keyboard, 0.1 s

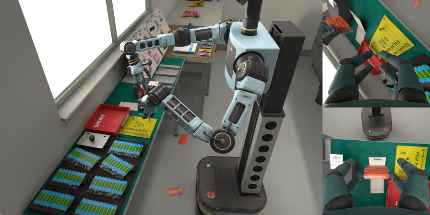R -113 713 1165, 33 94 -6, -19 0 -98, 92, tips 18 -54 131, 19 54 132, -19 39 132, -19 -39 132. L -109 728 947, -37 77 53, 25 63 -74, 13, tips 19 15 131, 19 -15 131, -19 -15 131, -19 15 131. Base. Camera 1675, -2 60 80, 100 3 0

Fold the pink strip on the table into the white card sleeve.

R> d1
